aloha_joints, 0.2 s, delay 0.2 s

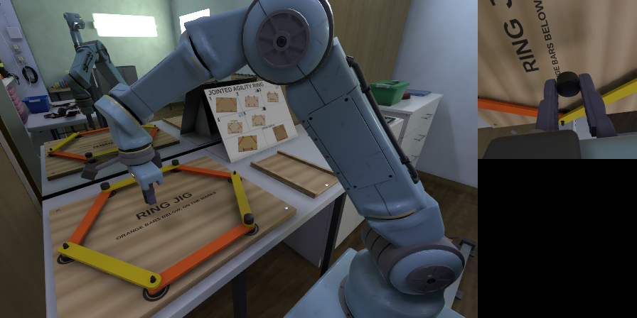R joints -47 29 -18 90 -11 74 96, 493 302 107, 0 0 -100, -100 0 0, 22. Torso joints 412. Base. Camera 25 400 399, 70 -56 -44, -63 -77 -3
[-0.820, 0.500, -0.309, 1.566, -0.200, 1.299, 1.682, 0.31, 0.412, 0.000, 0.000, 0.000]

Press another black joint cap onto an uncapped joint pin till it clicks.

[-0.877, 0.707, -0.286, 1.210, -0.236, 1.483, 1.737, 0.00, 0.412, 0.000, 0.000, 0.000]
